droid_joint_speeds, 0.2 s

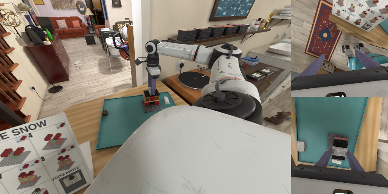R joints 62 93 -62 92 91 -90 -42, 353 -573 126, -1 0 -100, 67 -74 -1, 62. L joints -2 128 44 119 -37 99 -130, 269 258 382, 0 0 -100, 0 -100 0, 128. Torso joints 374. Base. Head -60 40. Camera 112 -74 533, 38 -66 -65, -87 -50 0

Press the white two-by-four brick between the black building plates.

[-0.05, -0.01, -0.05, -0.02, 0.00, 0.10, -0.01, 0.60, -0.01, 0.02, 0.00, -0.01, 0.00, -0.01, 0.00, 0.00, 0.000, 0.000, 0.000, 0.00, 0.00, 0.00]
